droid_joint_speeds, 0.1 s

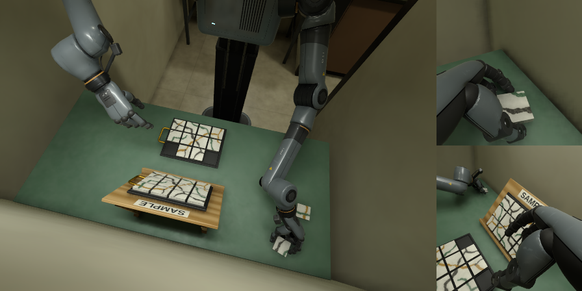R joints 57 95 -59 122 119 -44 5, 503 -208 278, -27 32 -91, 83 56 -4, 42, tips 17 6 124, 27 86 125, 6 44 75, -13 40 66. L joints 35 25 -37 48 -6 -49 135, 745 339 13, 57 -19 -80, -22 -97 7, 36, tips 17 -10 124, 27 -80 125, 6 -44 74, -13 -40 65. Torso joints 773. Base. Camera 797 70 825, -42 -5 -91, -23 97 5

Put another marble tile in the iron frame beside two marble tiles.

[0.00, -0.03, 0.00, -0.03, 0.00, -0.01, -0.01, 0.56, 0.000, 0.000, 0.000, 0.000, 0.000, 0.000, 0.000, 0.000, 0.000, 0.000, 0.000, 0.000, 0.03, -0.02, -0.01, -0.06, 0.01, 0.02, 0.00, 0.68, 0.000, 0.029, 0.000, -0.002, 0.021, 0.000, 0.000, 0.000, 0.000, 0.000, 0.000, 0.000, 0.000, 0.000, 0.000, 0.00]
